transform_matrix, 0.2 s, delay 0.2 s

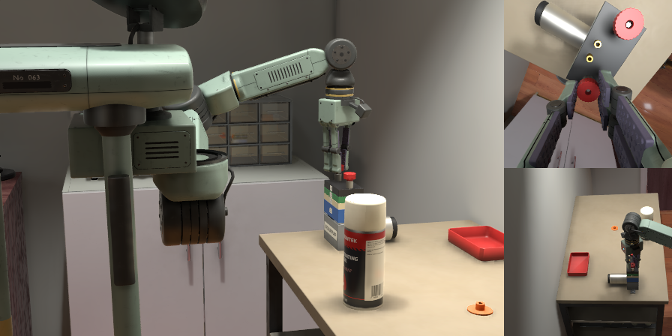R 596 283 179, 0 0 -100, -88 -48 0, 24. Base. Camera 93 -1206 486, 20 96 -20, 98 -20 -1
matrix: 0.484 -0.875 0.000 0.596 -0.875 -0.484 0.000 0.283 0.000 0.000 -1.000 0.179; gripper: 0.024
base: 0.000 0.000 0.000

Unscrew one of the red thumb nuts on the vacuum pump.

matrix: 0.990 -0.142 0.000 0.595 -0.142 -0.990 0.000 0.284 0.000 0.000 -1.000 0.182; gripper: 0.000
